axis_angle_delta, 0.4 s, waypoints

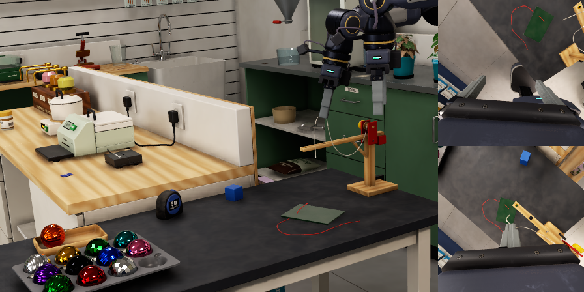R 575 92 249, 23 12 -97, 1 -99 -12, 0. L 429 272 303, 0 0 -100, 0 -100 0, 110. Camera 342 1729 575, 29 -93 -23, -96 -28 -7

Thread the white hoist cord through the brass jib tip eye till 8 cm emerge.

right position: 1.3 -1.3 -0.2; rotation: -0.18 0.06 0.98 0.8; gripper: 0.1
left position: 0.0 -0.1 0.0
